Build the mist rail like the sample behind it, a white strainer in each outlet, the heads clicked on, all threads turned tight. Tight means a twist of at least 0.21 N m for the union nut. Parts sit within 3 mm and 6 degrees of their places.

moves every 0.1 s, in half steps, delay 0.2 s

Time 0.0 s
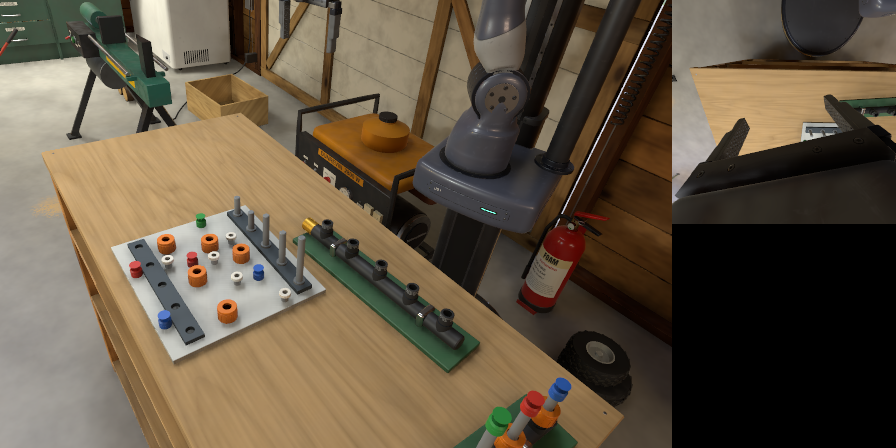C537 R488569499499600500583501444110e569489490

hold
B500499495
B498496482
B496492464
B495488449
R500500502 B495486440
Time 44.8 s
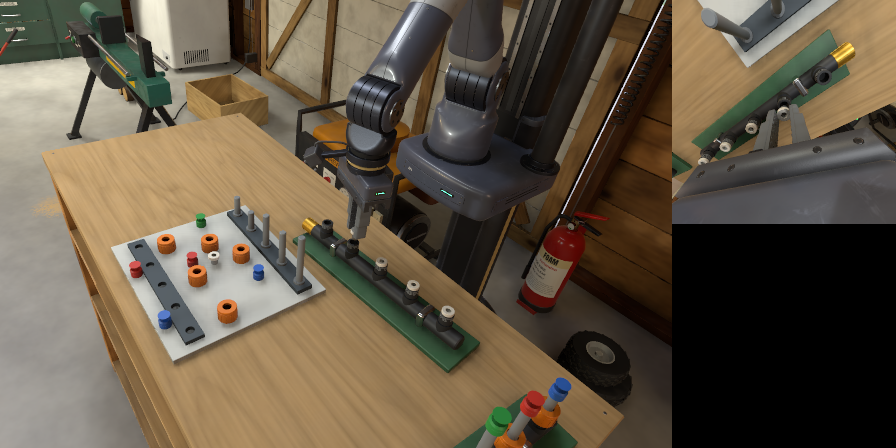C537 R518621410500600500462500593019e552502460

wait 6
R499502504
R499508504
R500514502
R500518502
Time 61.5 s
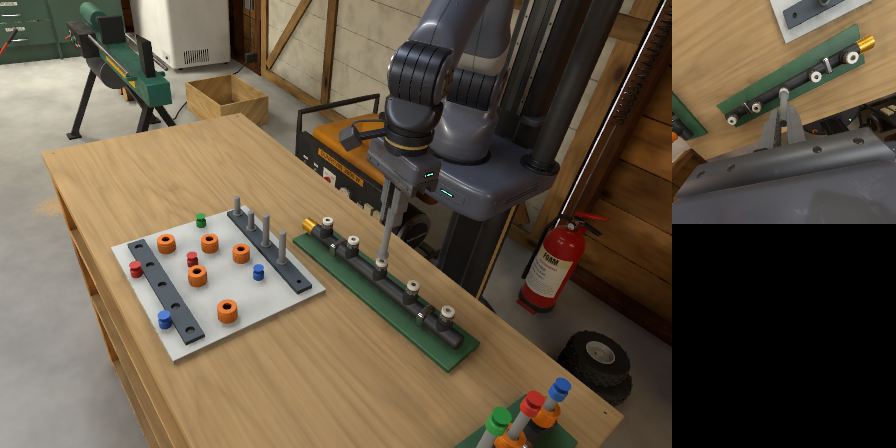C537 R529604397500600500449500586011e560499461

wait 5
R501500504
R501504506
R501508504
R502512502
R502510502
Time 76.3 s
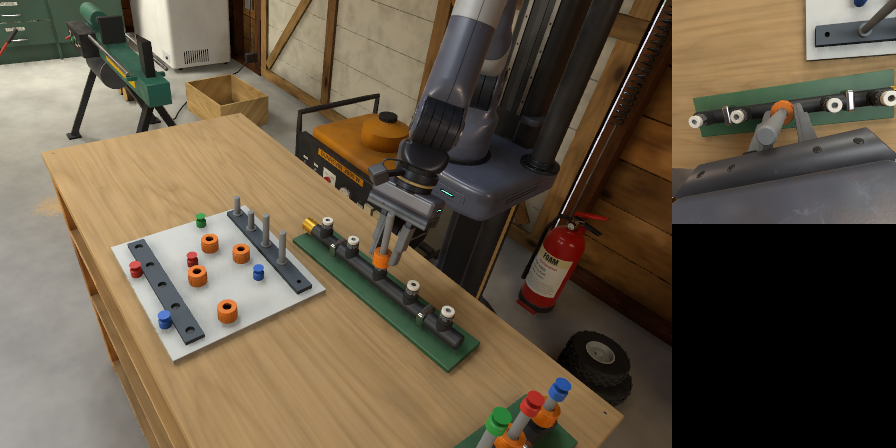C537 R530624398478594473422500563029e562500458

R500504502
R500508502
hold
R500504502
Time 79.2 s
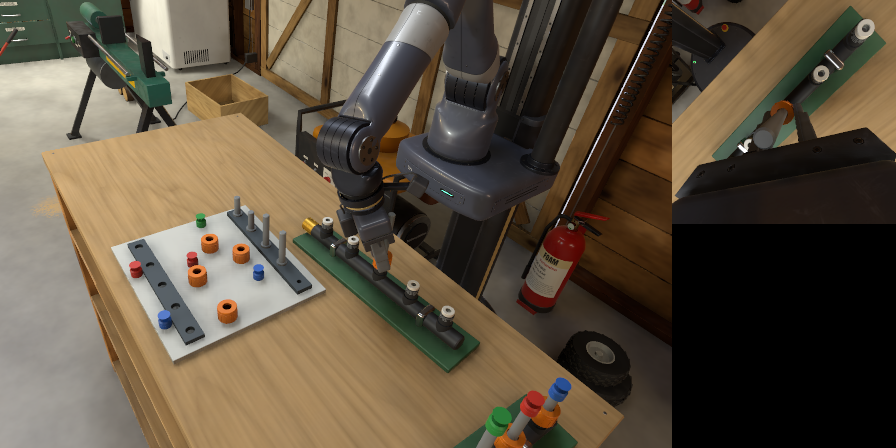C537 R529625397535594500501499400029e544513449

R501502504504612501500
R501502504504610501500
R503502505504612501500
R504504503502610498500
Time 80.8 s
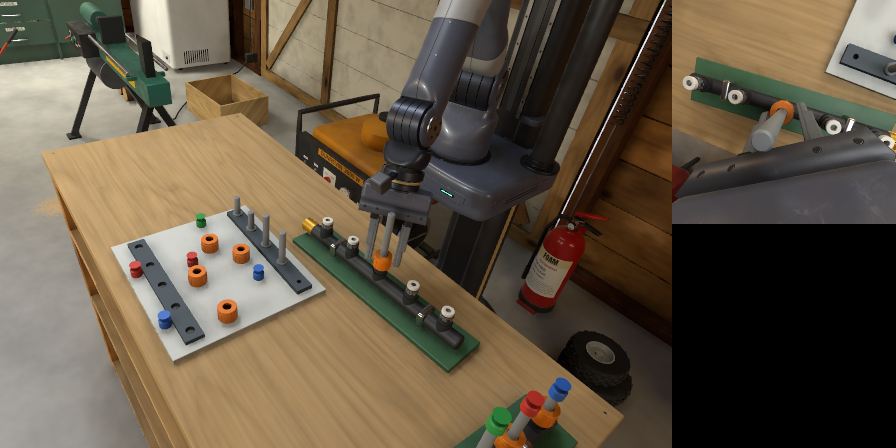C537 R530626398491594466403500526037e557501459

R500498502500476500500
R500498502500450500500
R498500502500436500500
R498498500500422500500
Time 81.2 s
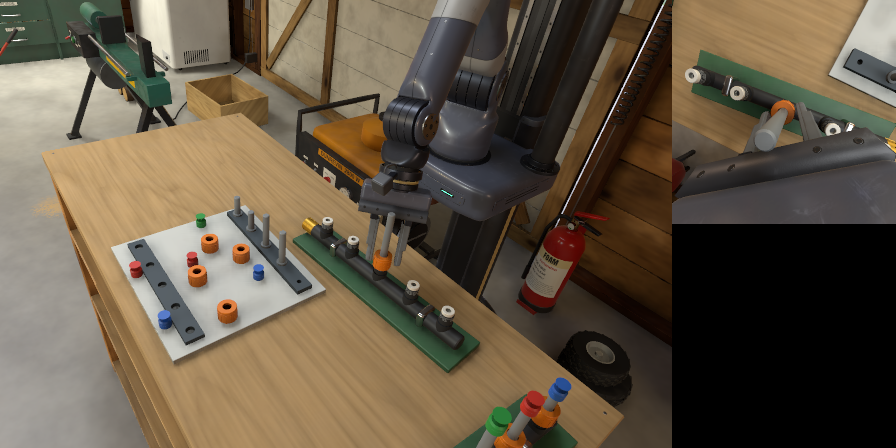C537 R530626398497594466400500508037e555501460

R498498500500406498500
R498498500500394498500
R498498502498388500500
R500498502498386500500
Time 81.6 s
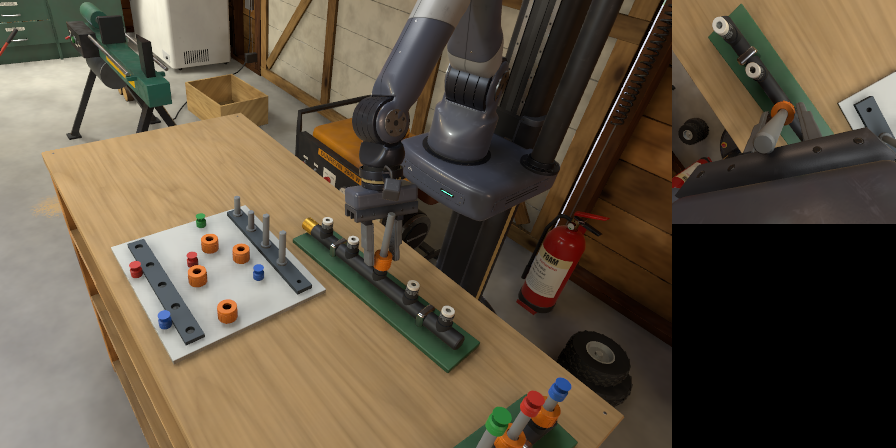C537 R529626398520594472417501444037e549505457

R500498500500386500500
R500498500500390500500
R500498500500390498500
R500498500500390498500
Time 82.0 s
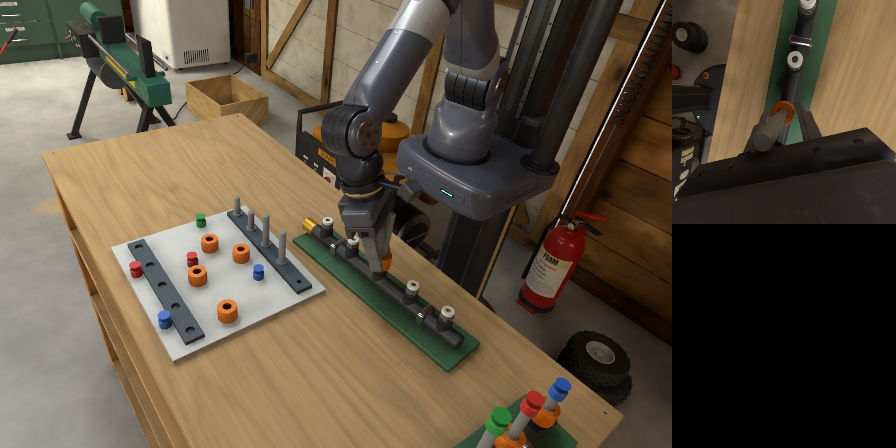C537 R529625397534594496488500401037e544512450

R502500500498390500500
R502500500498390500500
R502498502500390500500
R502498502500388500500
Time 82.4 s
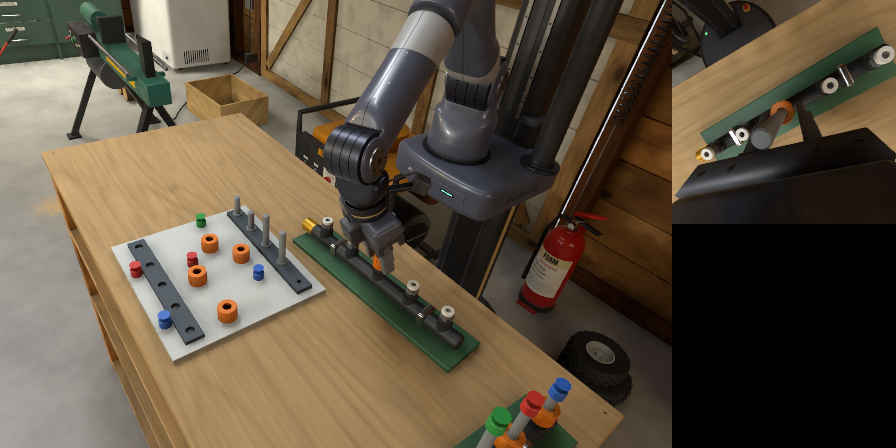C537 R529625397526594522565500424037e546518442

R502498502500390498500
R502498502500390498500
R502498502498390500500
R502498502498388500500
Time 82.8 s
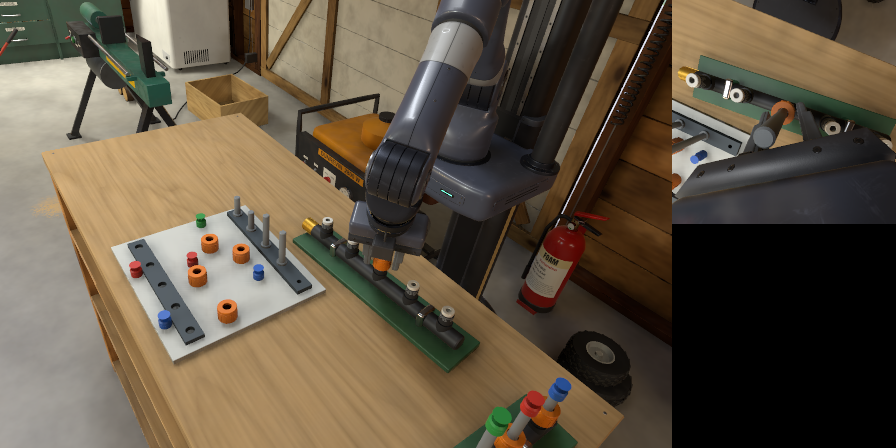C537 R529625397501594535600500497037e554518438

R501498504500390500500
R501500504500390500500
R501498504500388500500
R501498504500390498500
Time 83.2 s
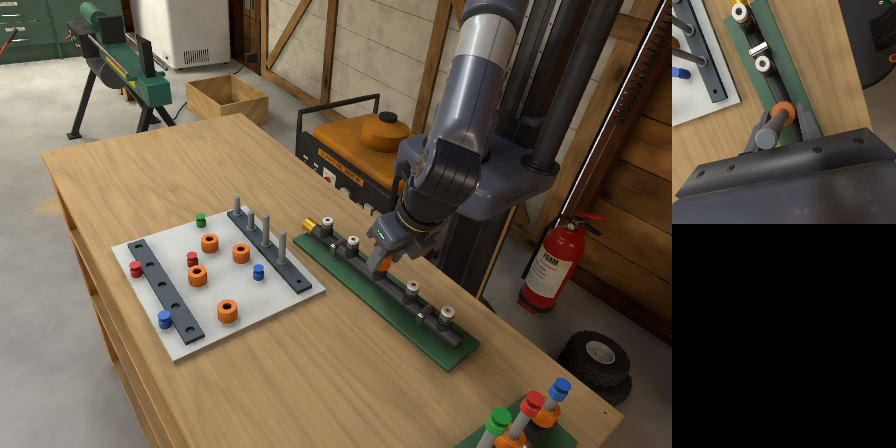C537 R530625397475594523569500573037e562512442

R502498502498390498500
R502498502498390500500
R499498504500390500500
R499498504500398500500
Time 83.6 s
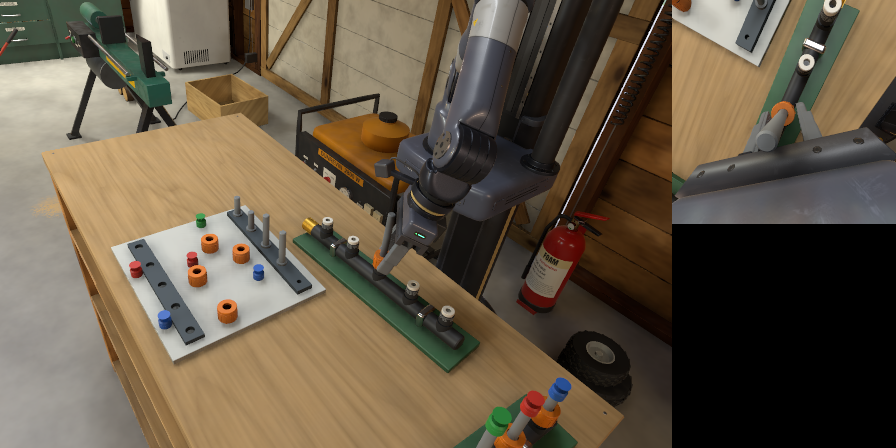C537 R530625397466594497492500600037e565504450

R497498504498416500500
R499498504500428500500
R500498502500442500500
R500500502500466500500
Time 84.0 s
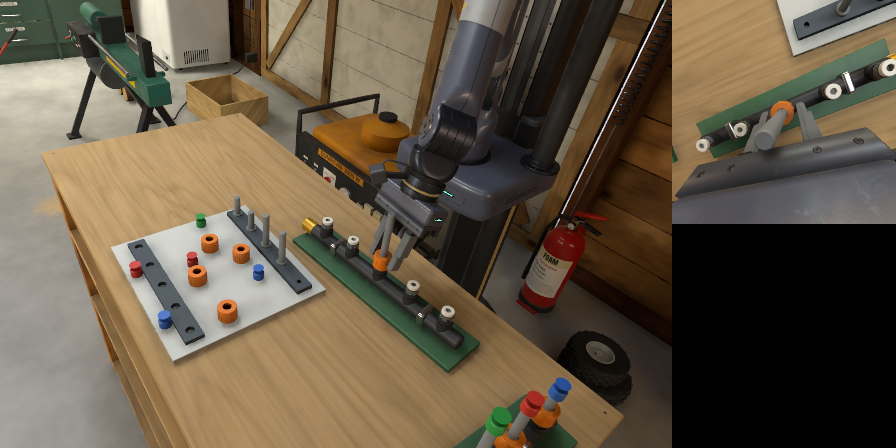C537 R530625398475594477432500574037e562501457

R498500502500490500463
hold
hold
hold
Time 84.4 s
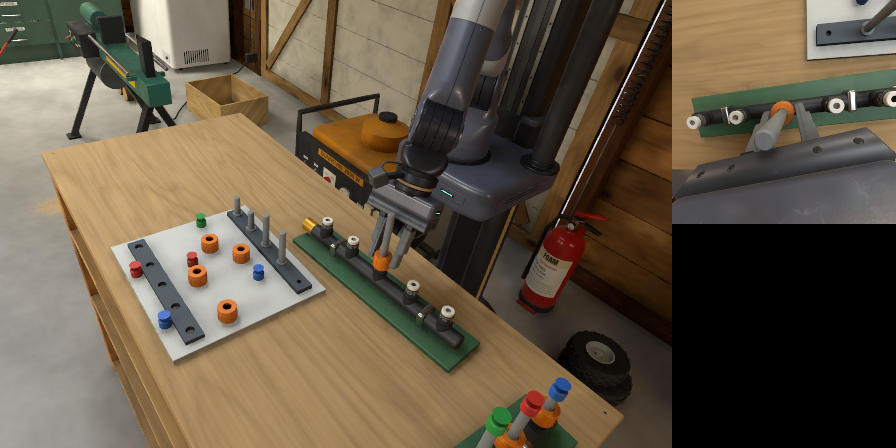C537 R530625398478594473422500563029e561501457

hold
hold
R500500502500528500500
R500500502500558500500
R500500502500570500500
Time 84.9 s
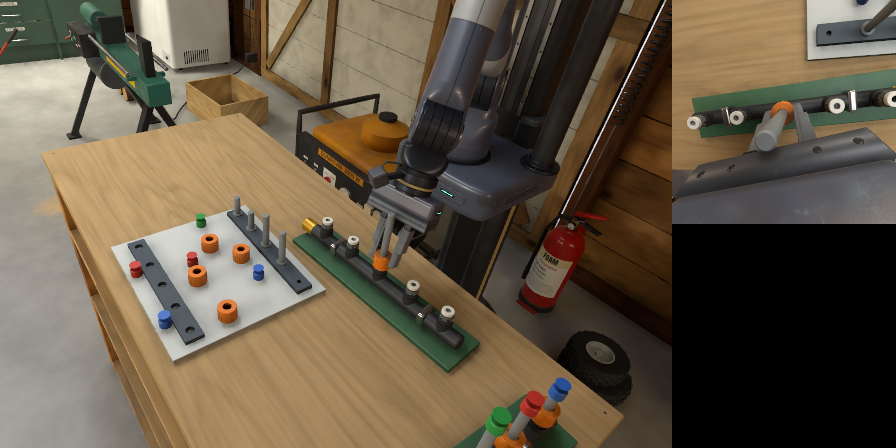C537 R530625398476594475428500569028e562501457

R500500502500584500500
R500500502500600500500
R498500502500608500500
R498500502500612500500
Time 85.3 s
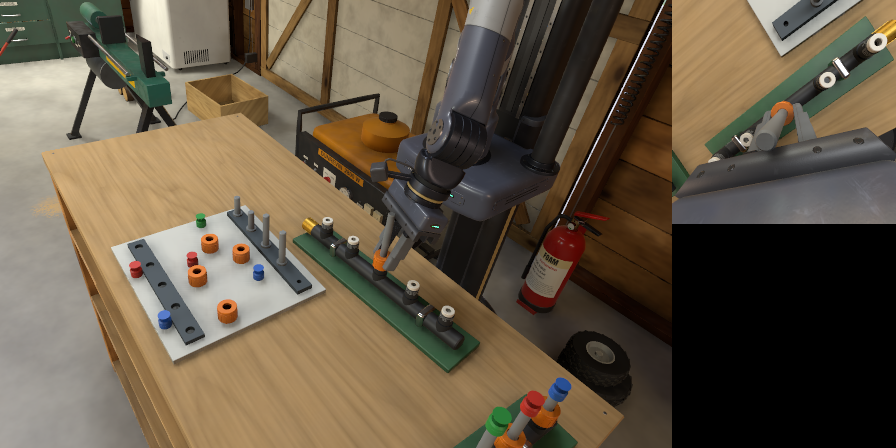C537 R530625397466594494482500598028e565504451

R498500502500612500500
R498500502500612500500
R498500502500612502500
R498500502500610502500
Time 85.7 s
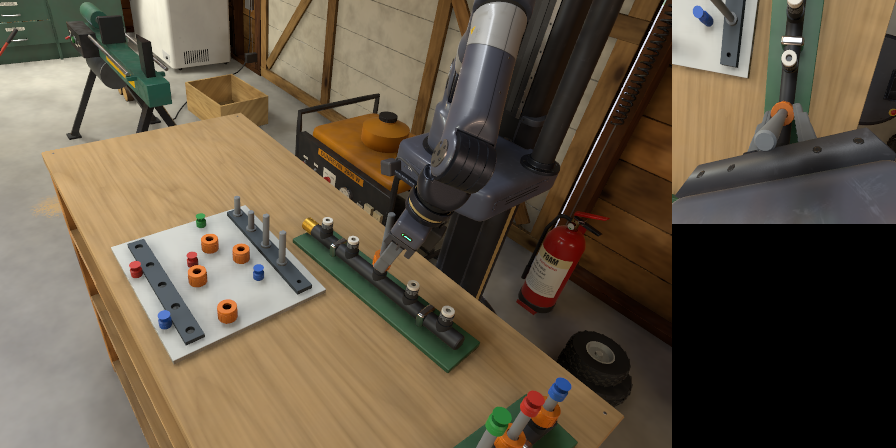C537 R530625397473594521562500579028e563511443

R498500502500612500500
R498500502500612500500
R498500502502610502500
R498500502502610502500
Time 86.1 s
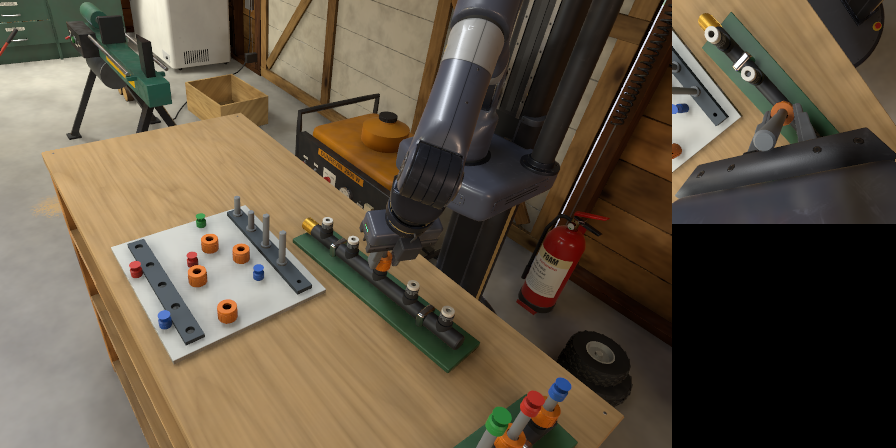C537 R530626397498594534600500507028e555517438

R497500504500610502500
R497500504500614502500
R499500504502612502500
R499500504502612502500
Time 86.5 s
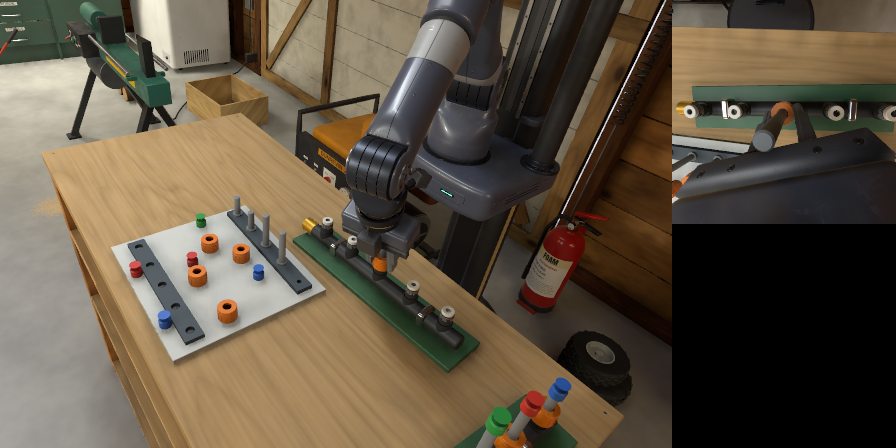C537 R529626397524594525572500431028e547518441

R499500504502612502500
R499500504502610500500
R500500502502610500500
R502500502502610500500
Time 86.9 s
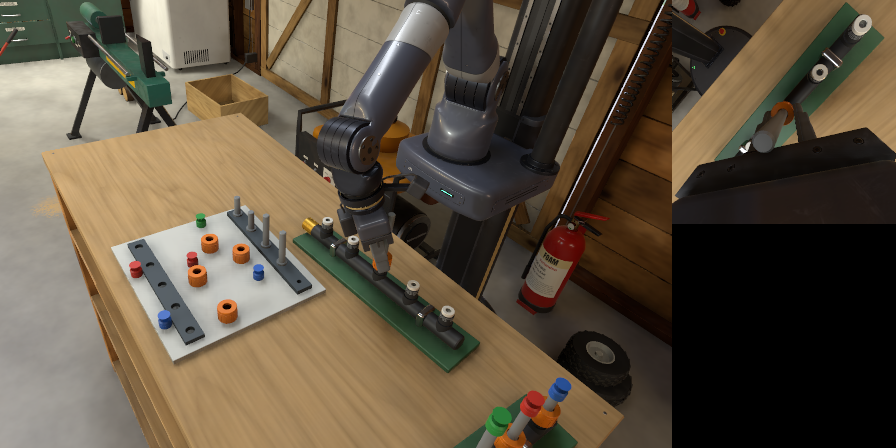C537 R529626397535594498496499400028e544513449

R502500502502610500500
R502500502504610501500
R502500502504610501500
R502500502502612498500
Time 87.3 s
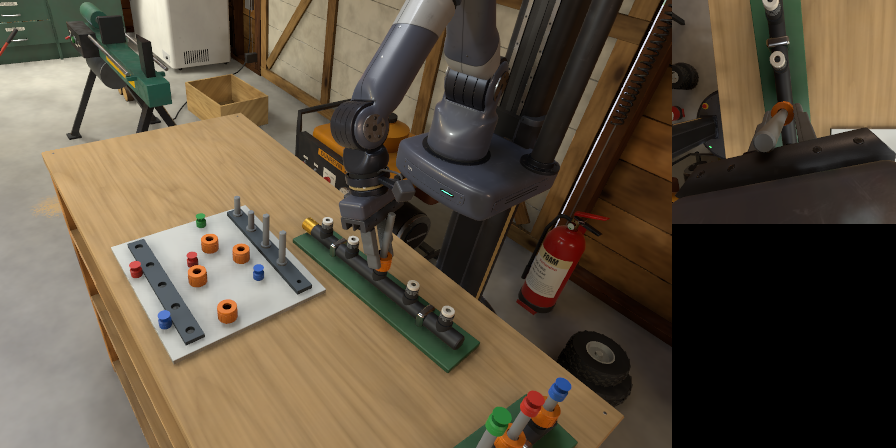C537 R529626398522594473424499435028e548506457

R502500502502596498500
R502500502502578500500
R502500502500570498500
R500500502500552498500
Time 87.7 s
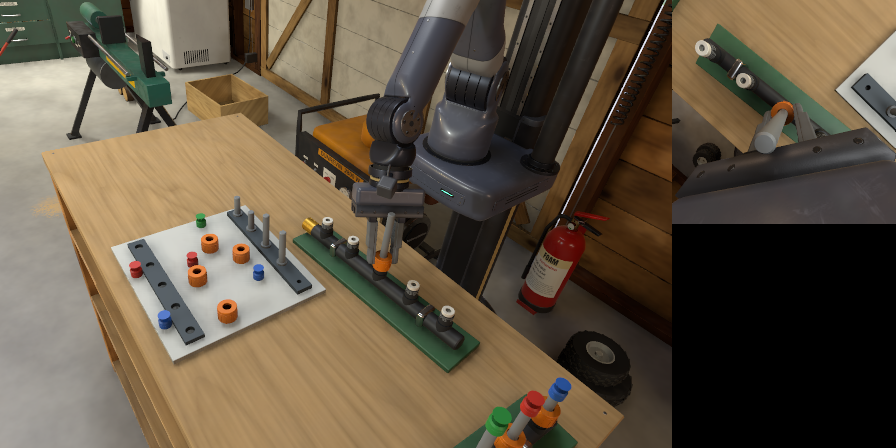C537 R530626398499594465400500502028e555501459

R500500502500524500500
hold
hold
R500500502
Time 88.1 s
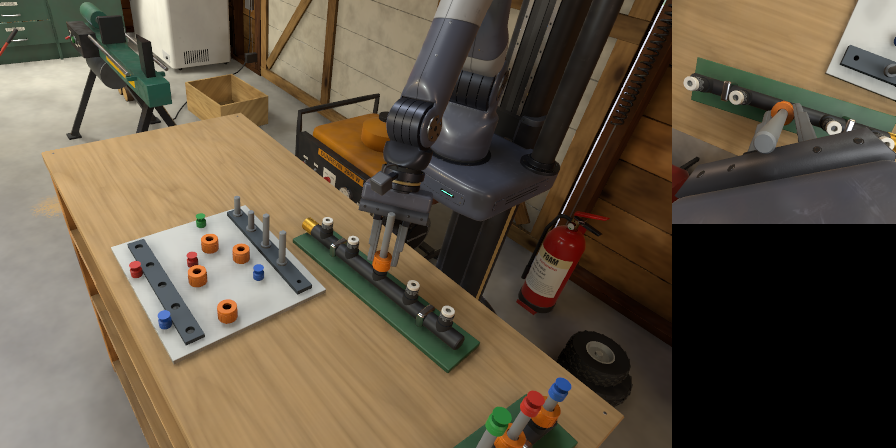C537 R530626398491594466403500525028e557501459

R500500502500500500510
R500500502500500500509
hold
hold
R500498502500484498500
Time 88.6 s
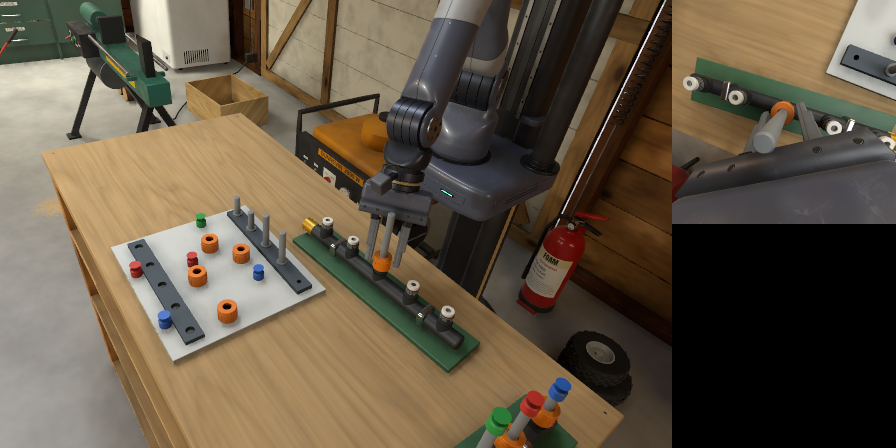C537 R530626398491594466403500526037e557501459

R500498502500458498500
R498498502500440500500
R498498502500428500500
R500498502500410500500
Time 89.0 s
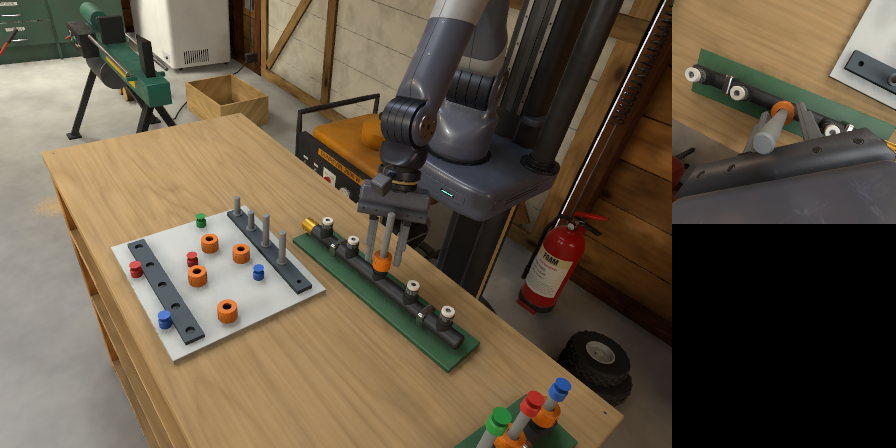C537 R530626398499594466400501506037e554502459

R500498500498394500500
R498500500498388500500
R498500502500388500500
R500498500500388498500
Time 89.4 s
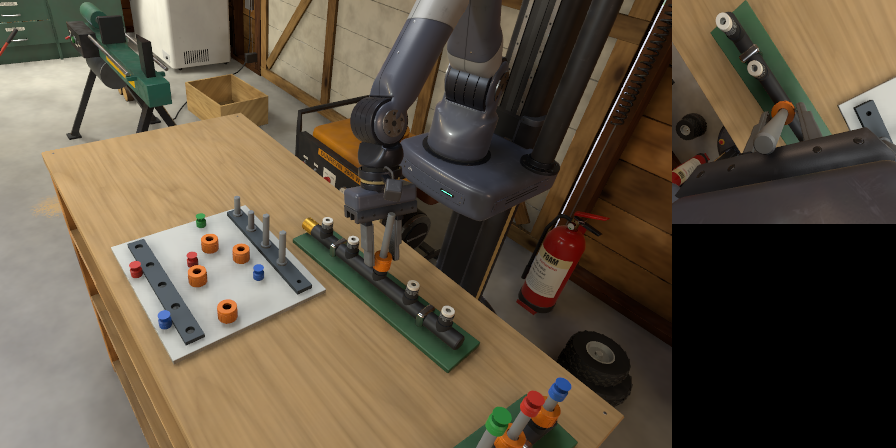C537 R529626398521594473420500440037e547506456

R500498500500388498500
R500500500498390500500
R502500500498390500500
R502498500500390500500
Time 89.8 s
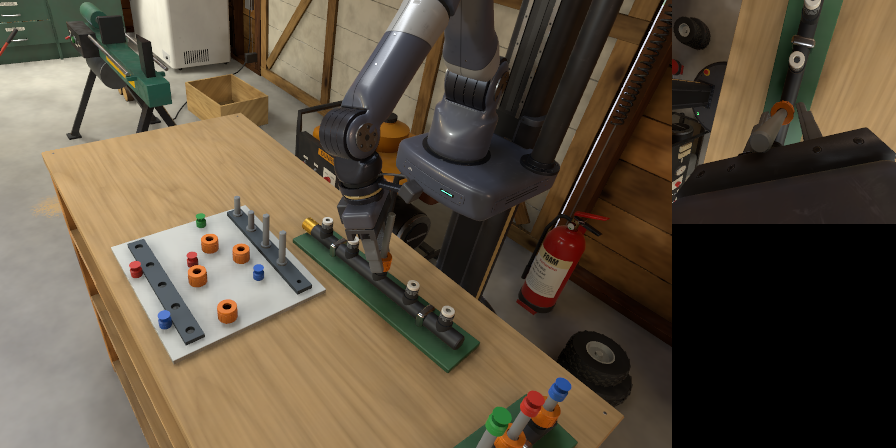C537 R529626397534594498492501400037e544514448

R500498500500388500500
R502498502500388500500
R502500502500390498500
R502498500500390498500
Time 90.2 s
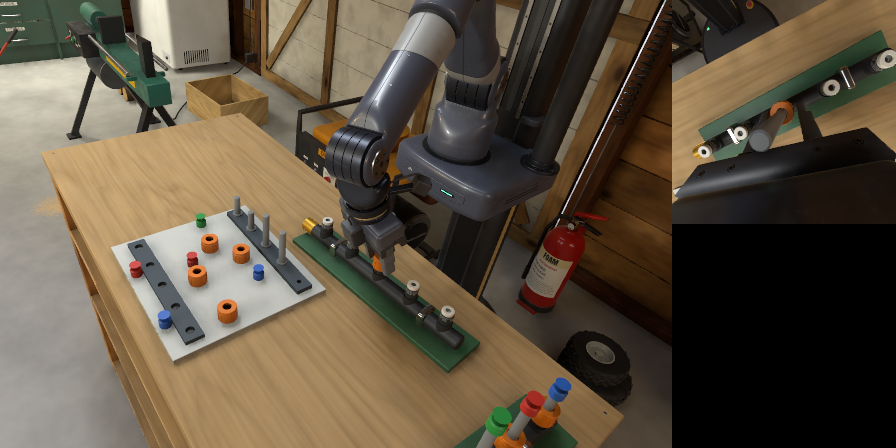C537 R529626397524594524569500427037e548519441

R502498502498390500500
R502498502498390500500
R502498502500392500500
R501498504500390500500
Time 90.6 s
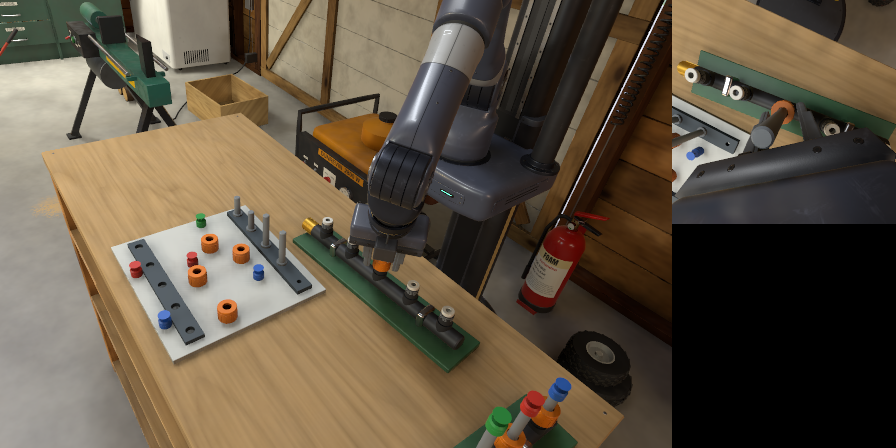C537 R529626397499594534600500502037e556517438

R501498504500388500500
R501498504500390500500
R501498504500390498500
R501498504500388498500
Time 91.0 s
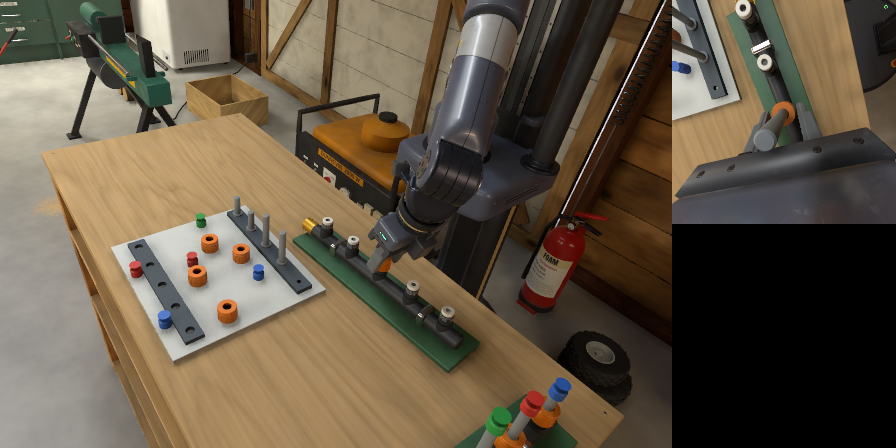C537 R530626397474594523566500575037e563511443

R501498504498390498500
R499500504498390498500
R499500504500394500500
R499498504500412500500
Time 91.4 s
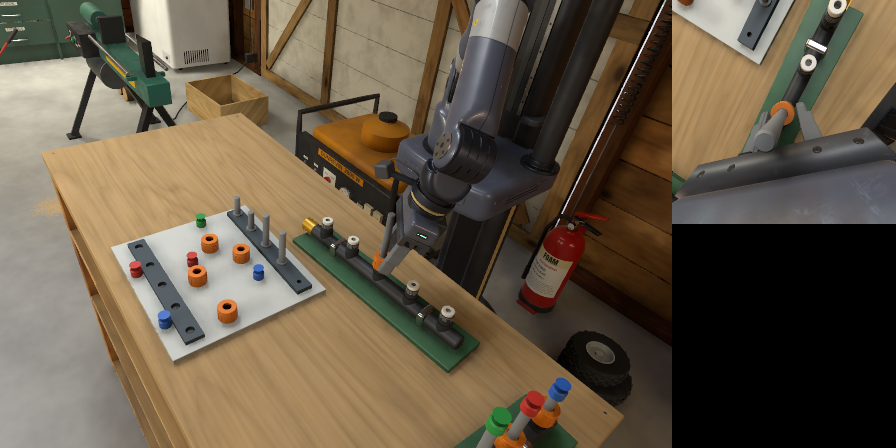C537 R530626397466594496488500599037e564504451

R500498502498428500500
R498498502498434500500
R498498502500458500500
R498498502500484500463
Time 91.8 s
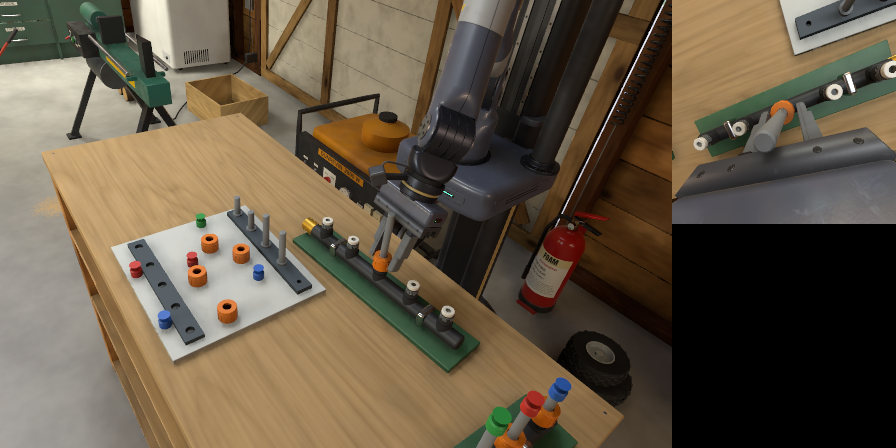C537 R530626398475594476431500572037e562501457

hold
hold
hold
hold
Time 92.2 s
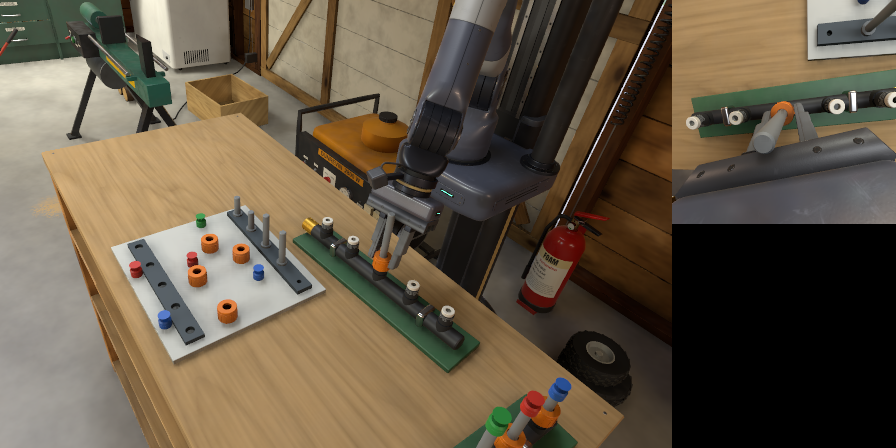C537 R530626398479594473422500563029e561501457

hold
R500500502500528500500
R500500502500556500500
R500500502500568500500
R500500502500580500500
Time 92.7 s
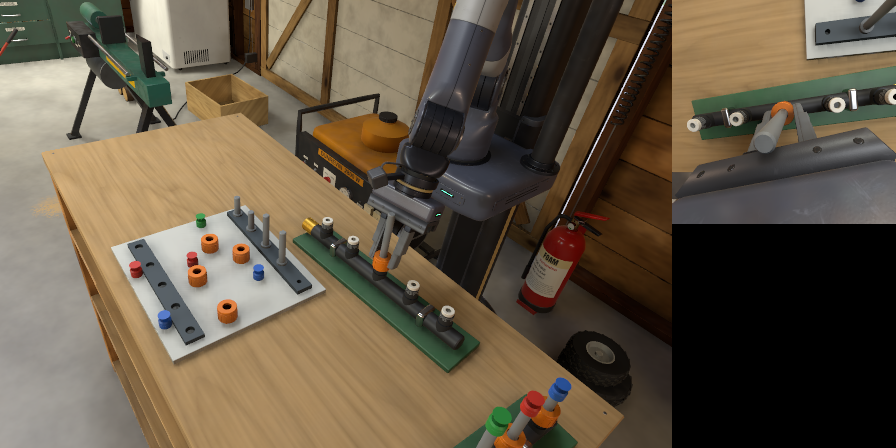C537 R530626398475594476432500573029e563501456

R500500502500598500500
R498500502500610500500
R498500502500612500500
R498500502500612500500
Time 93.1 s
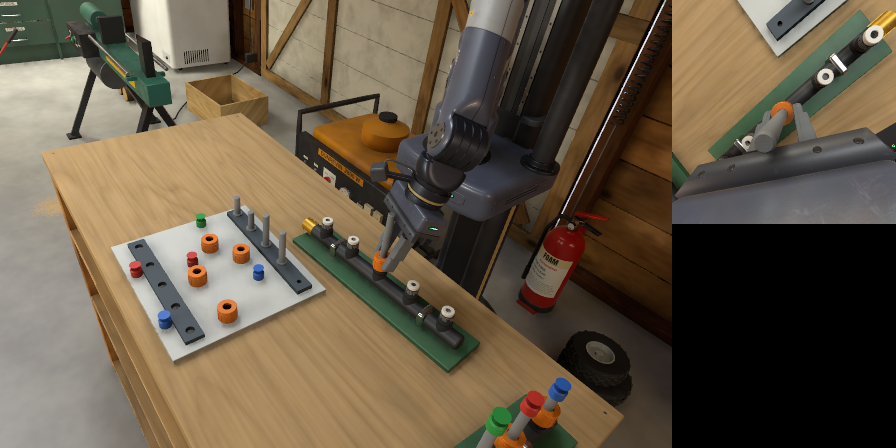C537 R530626397466594496491501600029e565505449

R498500502502612500500
R498500502502610500500
R498500502502610502500
R498500502500612502500
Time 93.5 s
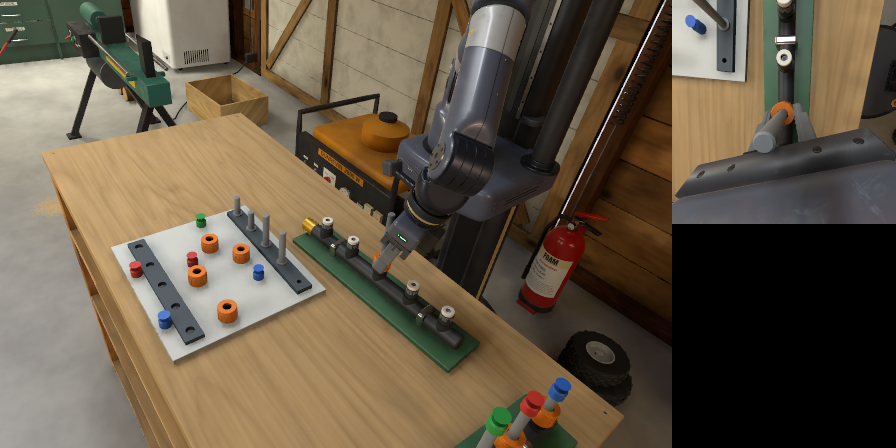C537 R530626397475594523568500574029e561513441

R498500502500612500500
R498500502500612500500
R498500502500612502500
R498500502500612502500
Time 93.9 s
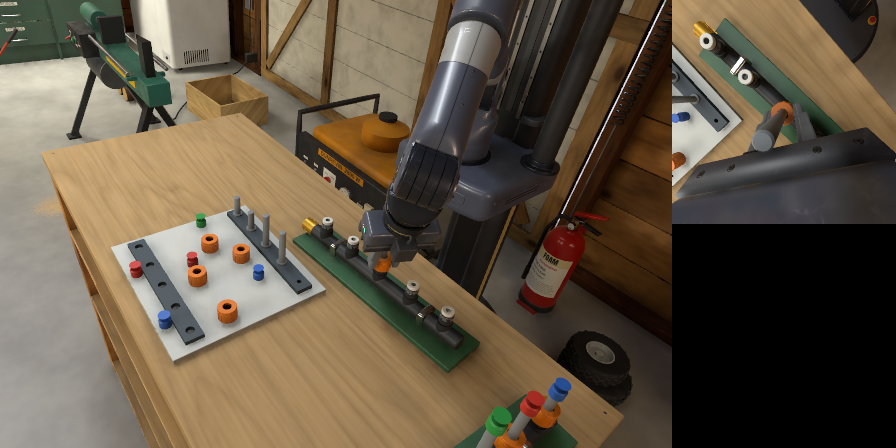C537 R530626397500594535600500499029e553518438

R498500502500612502500
R500500502500612502500
R500500502500612502500
R500500502500612502500
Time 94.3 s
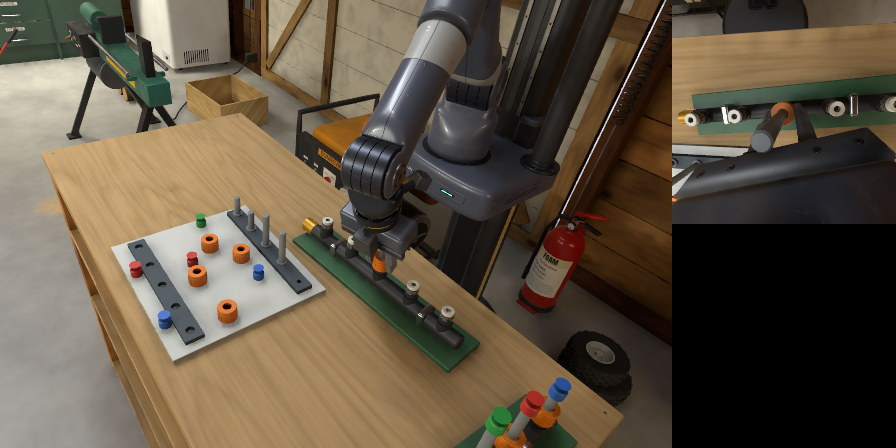C537 R529626397526594523566500425028e546518442

R500500502500610502500
R500500502502610502500
R502500502502610500500
R502500502502610500500
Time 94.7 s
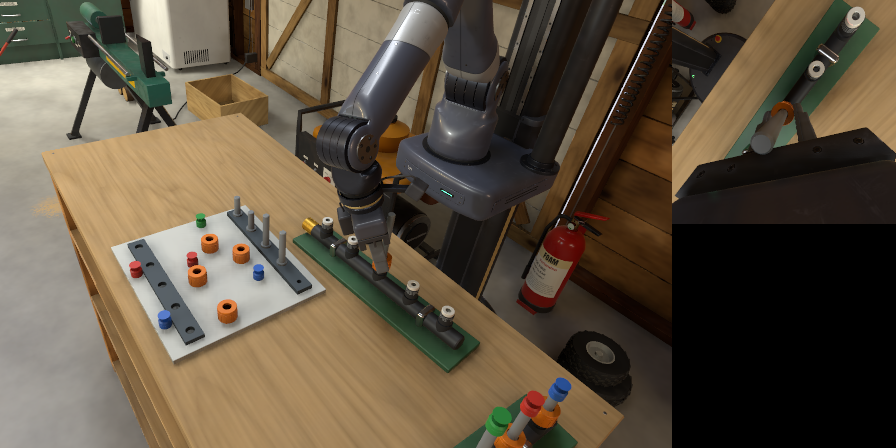C537 R529626397534594496488500401028e544512451

R502500502502610500500
R502500502502610500500
R502502502502610500500
R502500502502598500500
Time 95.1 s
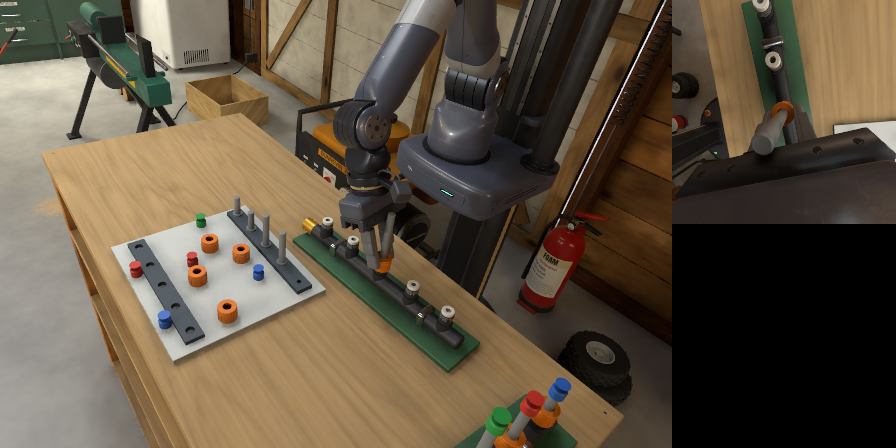C537 R529626398520594472418500442028e549505458

R502500502502580500500
R500500502502570500500
R500500500500554500500
R500500500500526500500
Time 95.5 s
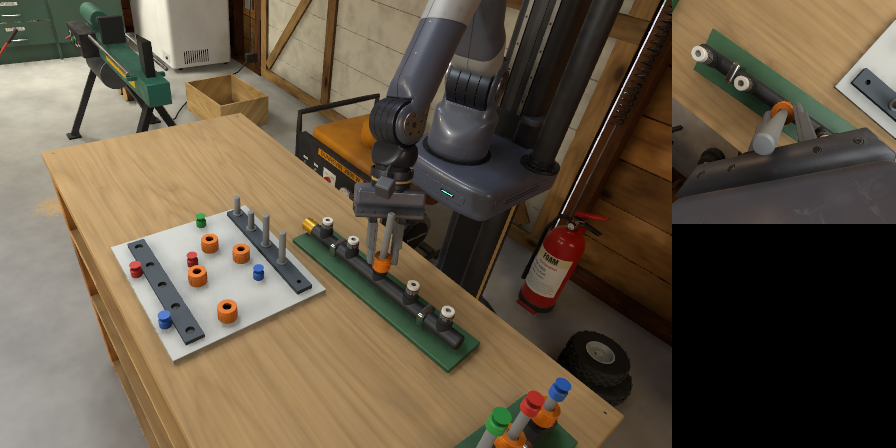C537 R530626398497594465400500508028e556501459

hold
hold
R500500502500500500510
R500500502500500500509
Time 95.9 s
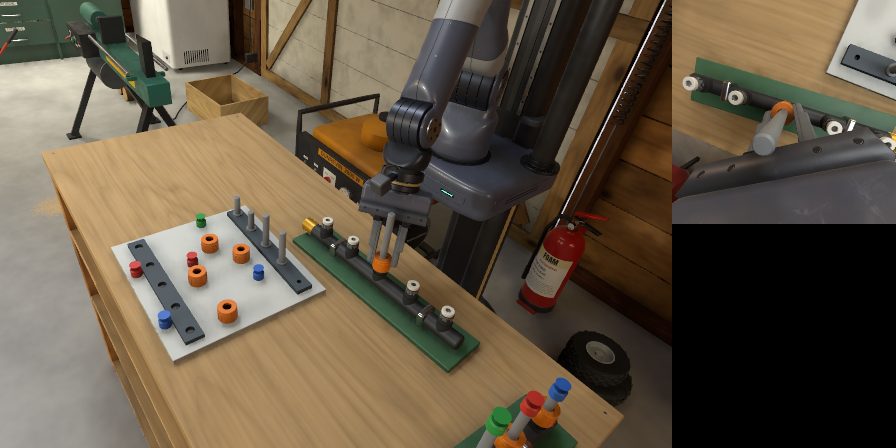C537 R530626398491594467403500525028e557501459

hold
hold
R500500502500496500500
R500500502500474500500
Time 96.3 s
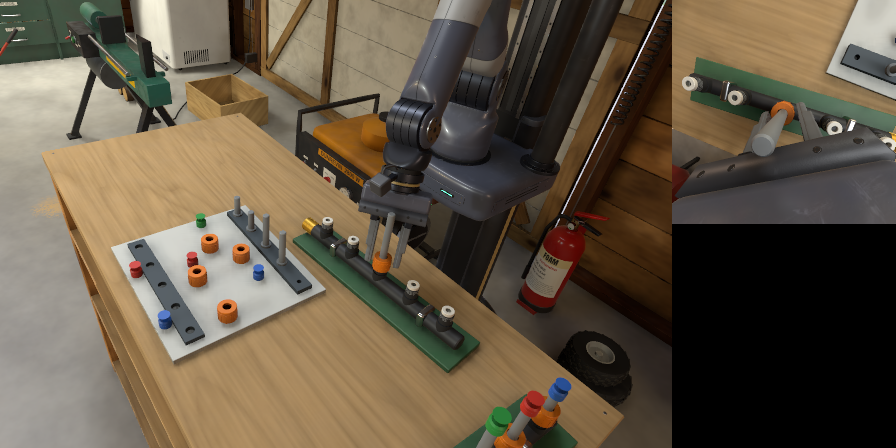C537 R530626398491594467403500526037e557501459

R500498502500448500500
R498498502500436500500
R498498502500420498500
R500498502500406498500
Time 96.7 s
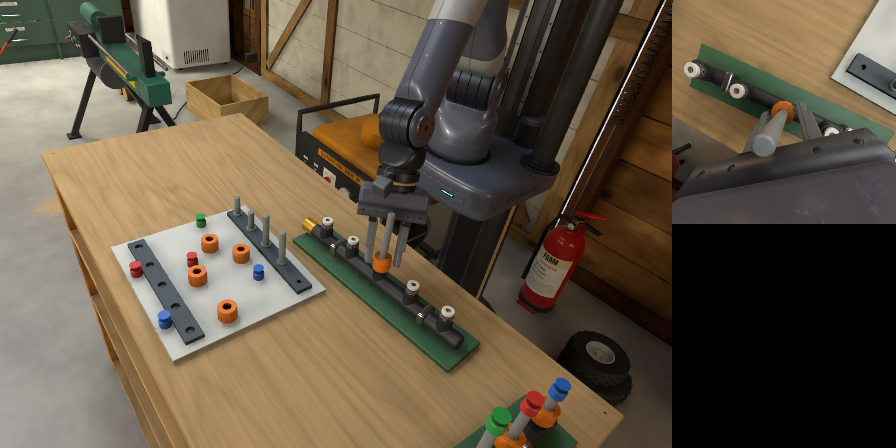C537 R530626398500594466400500500037e554502459

R500498502498400500500
R498498500498398500500
R498500500500398500500
R500500500500398500500
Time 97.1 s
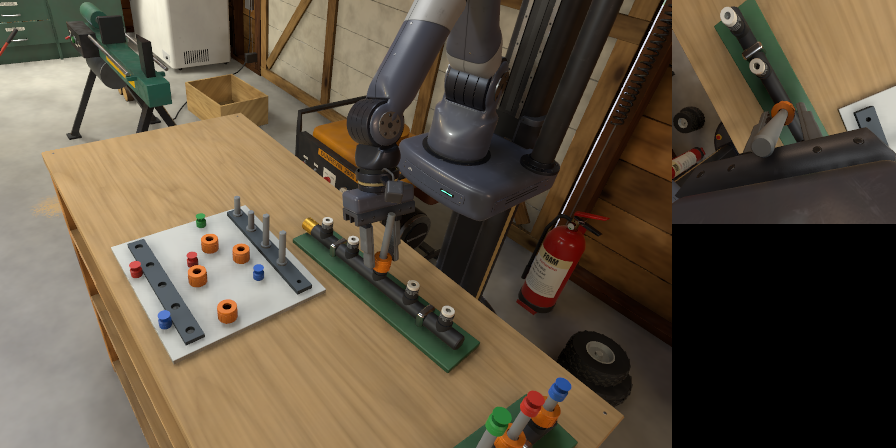C537 R529626398522594474423500436037e547507456

R500498502500400498500
R500498502500400498500
R500500500498400500500
R502500500498400500500
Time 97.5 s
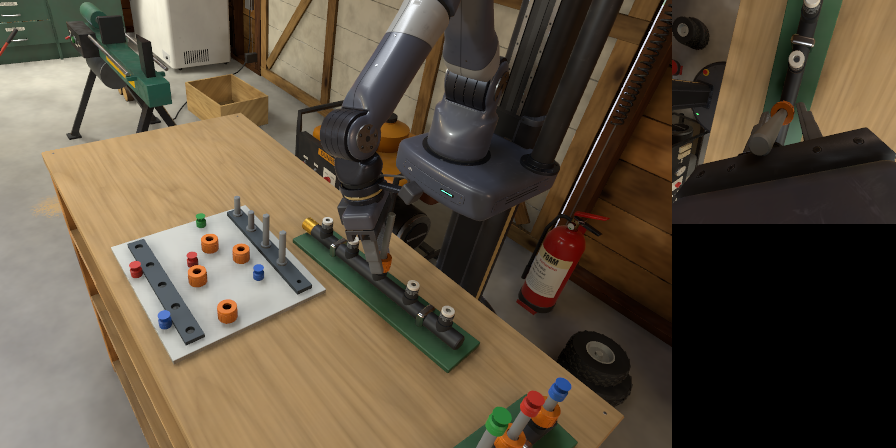C537 R529626397534594497489501401037e544514449

R502498500500400500500
R502498500500404500500
R500498502500438498500
R500500502500476500463
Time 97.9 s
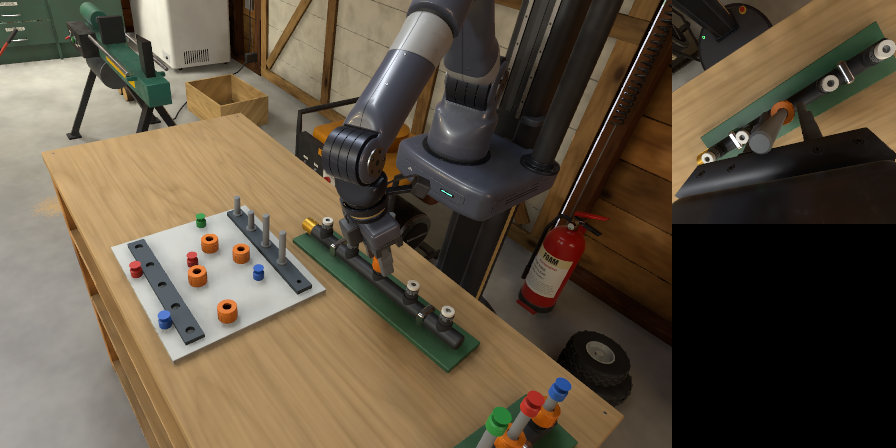C537 R529626397527594521560501420037e546519441

hold
R502498502
hold
hold
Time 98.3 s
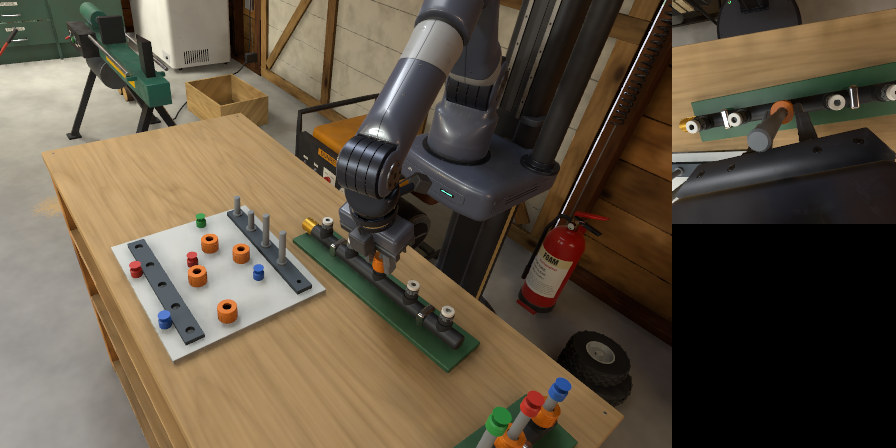C537 R529626397522594526574501433029e547519440

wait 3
R501496504
hold
hold
R501498504500546500500
R501498506500592500500
R501498506500610500500
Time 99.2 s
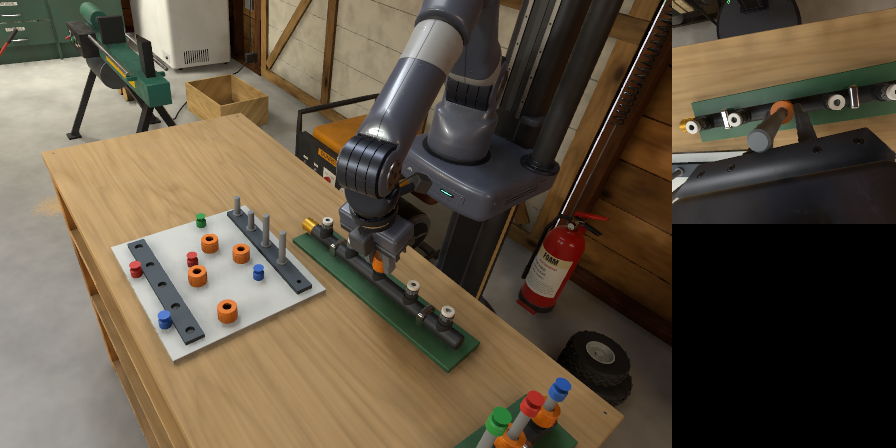C537 R529626397523594525572501430029e546519441

R501498506500612500500
R503500506500612500500
R503500506500610500500
R503500505500598500500
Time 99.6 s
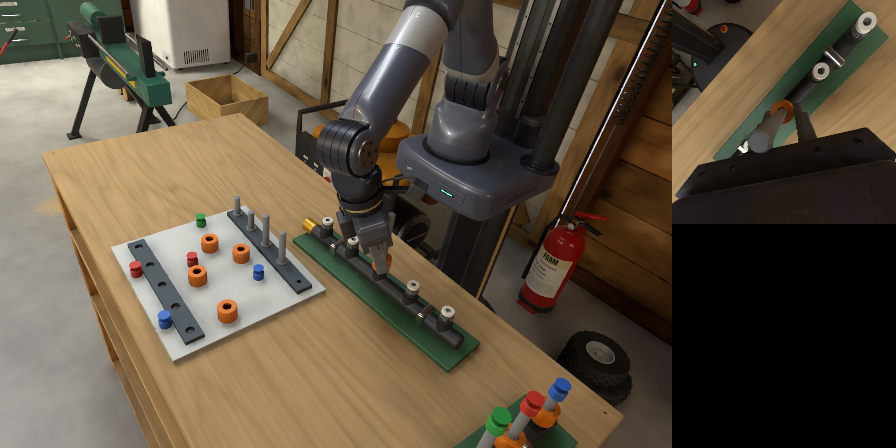C537 R529626397534594500498500400029e544513450

R503500505500586500500
R503500505500572500500
R503500505502564500500
R503500505502560500500
